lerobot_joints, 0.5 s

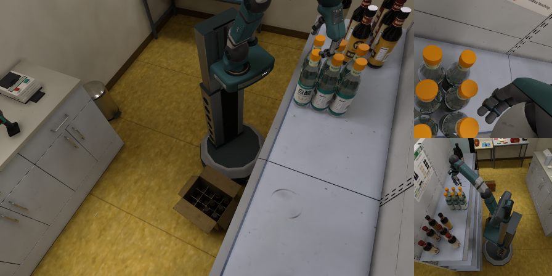R joints 1 16 41 112 7, 483 12 1545, -43 8 -90, 89 -11 -44, 54, tips 15 12 124, 21 81 125, 4 81 125. Torso joints 759. Base. Camera 900 -599 2104, -49 21 -85, 53 84 -10
{"j1.pos": 0.9, "j2.pos": 16.2, "j3.pos": 40.9, "j4.pos": 111.6, "j5.pos": 7.0, "grip.pos": 56, "thumb_x.pos": 14.9, "thumb_y.pos": 12.3, "thumb_z.pos": 124.2, "index_x.pos": 21.5, "index_y.pos": 81.4, "index_z.pos": 125.4, "middle_x.pos": 3.5, "middle_y.pos": 81.0, "middle_z.pos": 124.9, "t1.pos": 759.1, "forward.pos": 0.0, "left.pos": 0.0, "turn_left.pos": 0.0}

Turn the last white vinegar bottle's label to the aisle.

{"j1.pos": 1.5, "j2.pos": 18.4, "j3.pos": 47.9, "j4.pos": 113.2, "j5.pos": 14.1, "grip.pos": 56, "thumb_x.pos": 14.9, "thumb_y.pos": 12.3, "thumb_z.pos": 124.2, "index_x.pos": 21.5, "index_y.pos": 81.3, "index_z.pos": 125.4, "middle_x.pos": 3.6, "middle_y.pos": 81.1, "middle_z.pos": 124.9, "t1.pos": 759.1, "forward.pos": 0.0, "left.pos": 0.0, "turn_left.pos": 0.0}
